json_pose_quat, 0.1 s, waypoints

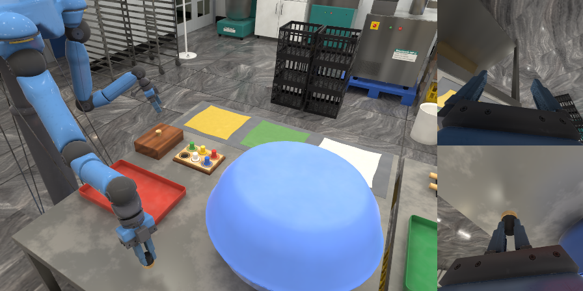R 543 -692 86, 24 -25 -94, 71 70 -1, 20. L 387 331 34, 37 7 -93, -17 98 0, 94. Base. Camera 749 -1204 846, -1 82 -58, 100 1 1
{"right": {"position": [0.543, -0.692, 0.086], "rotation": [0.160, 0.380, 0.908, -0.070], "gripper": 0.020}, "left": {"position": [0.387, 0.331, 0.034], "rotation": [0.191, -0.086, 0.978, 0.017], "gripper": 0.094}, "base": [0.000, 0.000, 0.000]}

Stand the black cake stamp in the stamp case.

{"right": {"position": [0.542, -0.656, 0.092], "rotation": [0.159, 0.381, 0.908, -0.069], "gripper": 0.000}, "base": [0.000, 0.000, 0.001]}
